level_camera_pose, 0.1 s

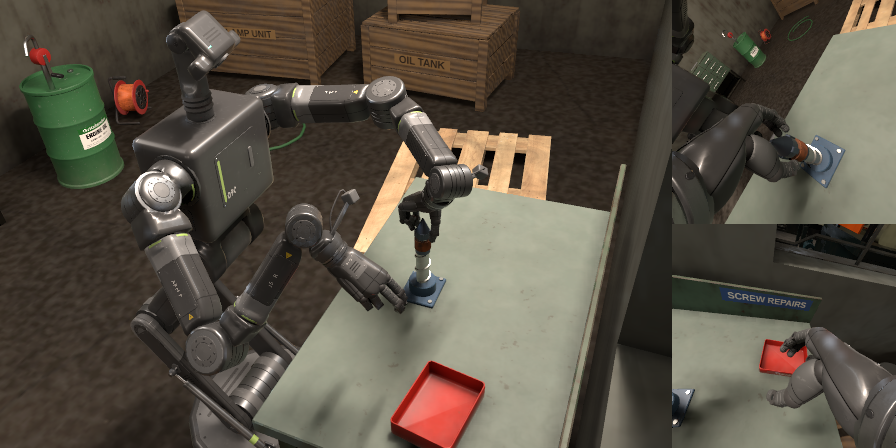R 27 831 882, 30 91 28, 69 0 -73, 65, tips 15 7 124, 23 87 126, 6 87 125, -10 40 66, -21 39 60. L 133 881 1143, 0 100 0, 53 0 -85, 48, tips 15 -16 124, 23 -78 125, 6 -78 125, -10 -40 66, -22 -39 59. Base. Camera 1072, -5 59 80, 100 8 0
R507708470530591528569500427065t500500500i500500500m500500500r500500500l500500500 L533720536500600500553500415048t500500500i500500500m500500500r500500500l500500500 B500500500

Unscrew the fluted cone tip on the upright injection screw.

R507708470530591528569500427066t500499500l501500500 L533720536500600500552500415048t500501500m500500501l500500499
